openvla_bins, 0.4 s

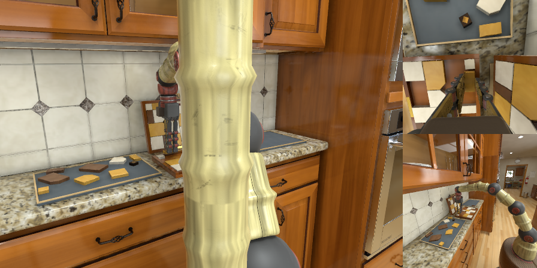R -126 50 1069, 1 97 23, -52 -20 83, 26. Base. Camera 351, -2 -97 -23

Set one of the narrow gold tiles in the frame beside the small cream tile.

127 136 131 128 128 128 41 128 128 128
